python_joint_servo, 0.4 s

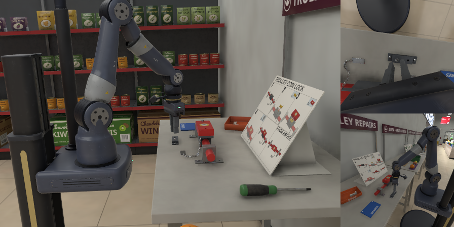R joints -33 23 109 0 48 9, 352 187 57, 0 0 -100, -39 92 0, 19. Torso joints 466. Base. Camera 317 -1100 432, 1 97 -23, 100 -2 -4
arm.servo_j([-0.568, 0.403, 1.902, 0.004, 0.831, 0.161])
arm.gripper.move(0.019)
torso.move(0.466)
base.move(0.000, 0.000, 0.000)

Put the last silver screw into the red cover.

arm.servo_j([-0.566, 0.444, 1.915, 0.004, 0.778, 0.161])
